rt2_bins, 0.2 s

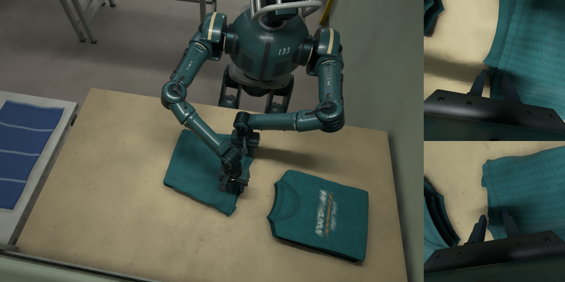R 545 -13 835, 16 21 -96, -7 -97 -22, 35. L 369 4 835, 6 20 -98, -7 -98 -21, 35. Base. Camera 934 -40 1934, -47 -9 -88, -20 98 1

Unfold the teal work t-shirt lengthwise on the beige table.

0 132 128 137 124 128 128 173 126 128 138 125 128 128 174 128 128 128
